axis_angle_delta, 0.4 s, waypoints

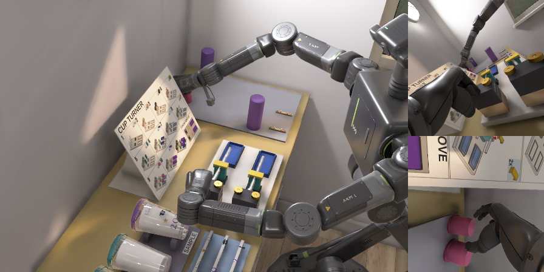R 623 -540 878, 16 -65 -75, 97 24 0, 66, tips 15 6 124, 24 87 126, 6 87 125, -10 40 66, -21 39 60. L 536 35 917, -16 -52 -84, 18 82 -55, 0, tips 21 -44 80, 17 -51 125, 6 -43 75, -10 -40 67, -22 -39 60. Base. Camera 669 1136 2029, -8 -77 -63, -100 6 6

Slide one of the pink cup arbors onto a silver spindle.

right position: 0.1 0.3 -3.2; rotation: -0.57 0.55 0.61 0.7; gripper: 6.7; thumb: 0.0 0.0 0.0; index: 0.0 0.1 0.0; ring: 0.0 0.0 0.0; little: 0.0 0.0 0.0
left position: -0.1 0.0 -1.5; rotation: 0.98 0.19 0.09 1.1; thumb: 0.0 0.0 0.0; index: 0.0 0.0 -0.1; middle: 0.0 0.0 0.1; ring: 0.0 0.0 0.1; little: 0.0 0.0 0.1
base: 0.0 0.0 0.0
